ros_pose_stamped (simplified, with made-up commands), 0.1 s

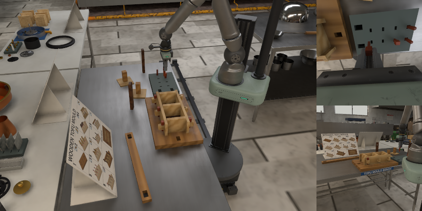R 124 -391 172, -1 0 -100, -81 -58 1, 15. Base. Camera 1421 211 969, -71 -36 -61, -45 90 -1
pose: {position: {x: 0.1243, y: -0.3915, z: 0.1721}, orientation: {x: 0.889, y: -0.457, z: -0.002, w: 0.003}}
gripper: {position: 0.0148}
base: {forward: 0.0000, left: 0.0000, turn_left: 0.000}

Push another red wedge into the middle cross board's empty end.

pose: {position: {x: 0.1651, y: -0.3480, z: 0.1829}, orientation: {x: 0.889, y: -0.457, z: -0.002, w: 0.000}}
gripper: {position: 0.0000}
base: {forward: -0.0001, left: -0.0001, turn_left: 0.000}
